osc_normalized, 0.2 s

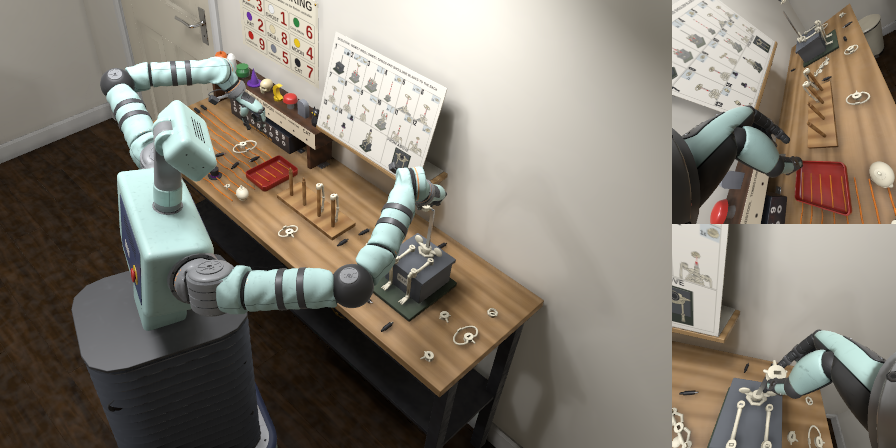R 668 -147 299, 2 39 -92, 100 -7 -1, 10, tips 13 24 105, 12 55 106, 6 37 55. L 404 426 250, 0 -1 -100, -82 57 0, 14, tips 13 -21 105, 13 -58 106, 6 -37 62. Base. Camera -73 -1197 1409, 31 66 -68, 91 -41 1

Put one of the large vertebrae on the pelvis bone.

[0.132, -0.028, -0.002, -0.001, 0.001, -0.138, 1.00, 0.000, 0.000, 0.000, 0.000, 0.000, 0.000, 0.000, 0.000, 0.000, 0.000, 0.000, 0.000, 0.000, 0.000, 0.000, 0.66, 0.000, 0.000, 0.000, 0.000, 0.000, 0.000, 0.000, 0.000, 0.000, 0.000, 0.000, 0.000]
